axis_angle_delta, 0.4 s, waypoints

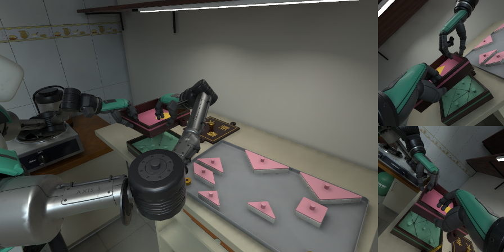R 571 -49 192, -3 42 -91, -4 91 42, 27, tips 15 26 124, 24 68 125, 6 67 125, -10 40 66, -21 39 60. L 496 50 169, 43 -7 -90, -89 13 -43, 1, tips 16 -38 123, 21 -56 125, 4 -52 125, -12 -50 122, -27 -56 108. Base. Camera 156 -640 529, 60 66 -46, 73 -68 -3

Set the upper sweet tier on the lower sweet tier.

right position: 0.0 0.0 -2.2; rotation: -0.24 -0.71 0.66 0.1; gripper: 1.8; thumb: 0.0 0.4 0.0; index: 0.0 -0.5 0.0; middle: 0.0 -0.5 0.0; ring: 0.0 0.0 0.0; little: 0.1 0.0 0.0
left position: 0.0 0.0 0.2; rotation: 0.93 -0.14 -0.33 0.3; gripper: 0.0; thumb: -0.3 -3.2 -1.6; index: -0.2 2.0 -0.9; middle: 0.1 0.8 -0.5; ring: 0.0 0.6 -0.3; little: 0.0 0.1 0.0
base: 0.0 0.0 0.0
